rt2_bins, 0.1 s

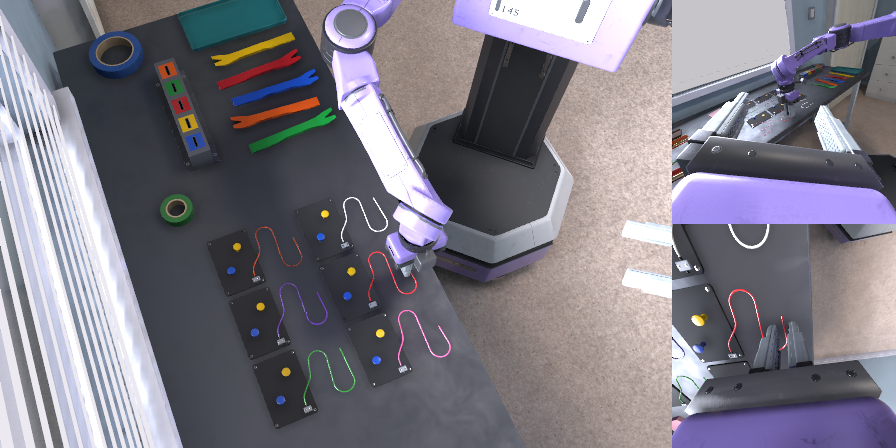R 599 -70 29, 0 1 -100, -72 69 0, 16. L 560 243 268, 12 -99 -7, -94 -9 -33, 94. Camera 1125 -2 1233, -41 -17 -90, -38 93 0

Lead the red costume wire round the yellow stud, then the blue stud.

0 128 129 127 128 128 128 212 128 128 128 128 128 128 0
